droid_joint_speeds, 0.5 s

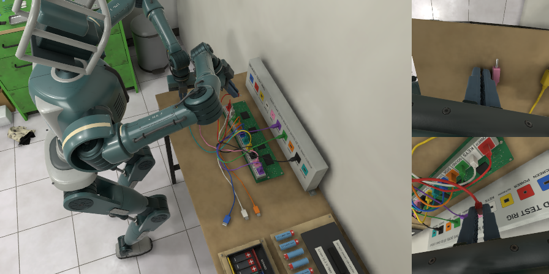R joints 109 7 -111 90 -104 83 -70, 540 -29 159, 51 -26 -82, 45 89 0, 10. L joints 100 35 -119 116 -93 65 -19, 383 130 17, 0 0 -100, 99 -15 0, 3. Torso joints 343. Base. Camera 158 -799 1112, 19 53 -82, 94 -33 0

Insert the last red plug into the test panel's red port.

[-0.24, -0.18, -0.03, -0.45, -0.17, -0.50, -0.71, 1.00, 0.00, 0.00, 0.00, 0.00, 0.00, 0.00, 0.00, 1.00, 0.000, 0.000, 0.000, 0.000]
